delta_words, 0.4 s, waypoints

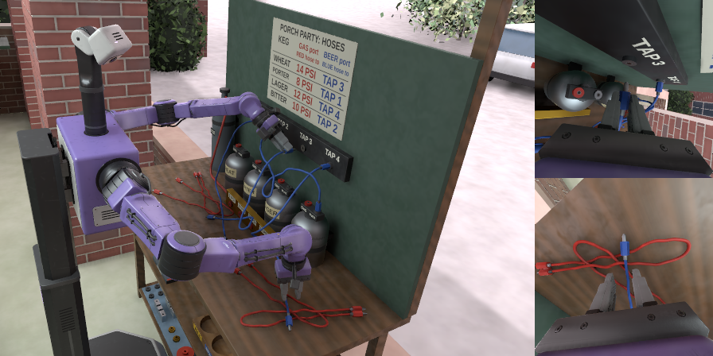R 139 891 1007, 5 99 11, -98 7 -18, 31. L 119 629 1479, 70 63 -33, 35 -71 -62, 18. Base. Camera 984, 4 45 89, 100 -8 0

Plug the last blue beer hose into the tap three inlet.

R down 13 near 12 cw 3 tipleft 4 L right 0 tipaway 0 close 18 B500500500
